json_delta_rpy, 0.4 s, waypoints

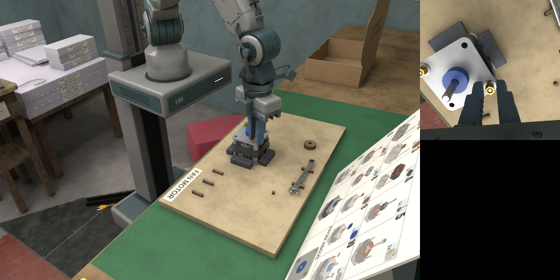R 515 -135 101, 0 0 -100, 96 -29 0, 15. Camera 890 -704 545, -57 61 -55, 75 65 -5

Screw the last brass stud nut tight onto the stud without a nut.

{"arm": {"position": {"x": -0.1, "y": -0.2, "z": -0.2}, "rotation": {"roll": 0.0, "pitch": -0.2, "yaw": 52.7}}}
